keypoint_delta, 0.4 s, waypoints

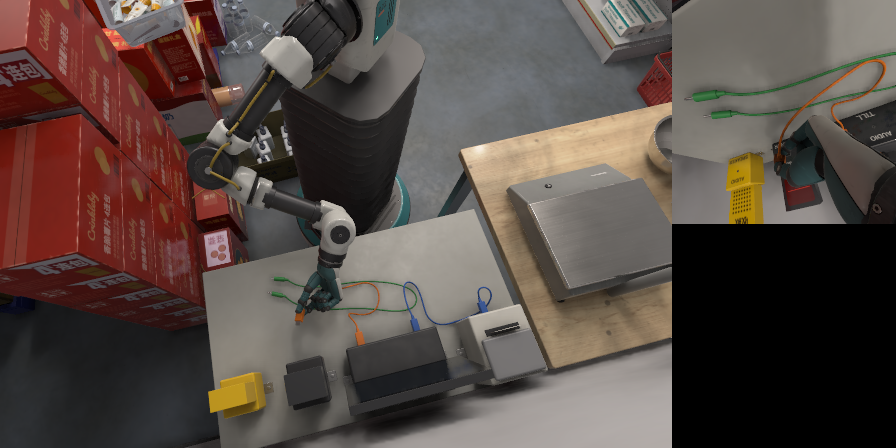R -105 912 141, -65 14 -75, 45 86 -23, 0, tips 14 36 124, 16 57 126, 7 45 63, -10 43 56, -22 41 51. Base. Camera 1844, -2 93 37, 100 3 0

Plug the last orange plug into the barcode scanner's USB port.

R479506502532488475525491482t504524490i505475489m500500500r500500500l500500500 B500500500
